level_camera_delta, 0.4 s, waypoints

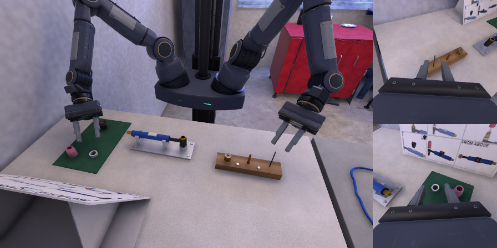R -348 456 471, 26 57 -78, -95 0 -31, 50. L 273 416 387, -60 58 -55, -67 0 74, 31. Base. Camera 519, -1 65 76, 100 2 0

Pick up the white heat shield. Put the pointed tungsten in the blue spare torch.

R500500501500500500500 L498506498500499500500 B500500500
